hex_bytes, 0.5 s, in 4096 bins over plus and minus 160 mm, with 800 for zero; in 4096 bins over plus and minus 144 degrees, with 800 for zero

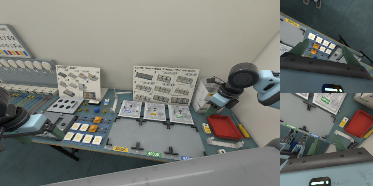R 348 376 277, -1 100 0, 87 1 50, 44. L -368 372 150, 0 100 1, -99 0 -13, 110. Base. Head -8 42. Camera 638, 0 67 74, 100 0 0

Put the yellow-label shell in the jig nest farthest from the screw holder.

7E7B6082B7FB8006E2996800800800800800800000800800800800800
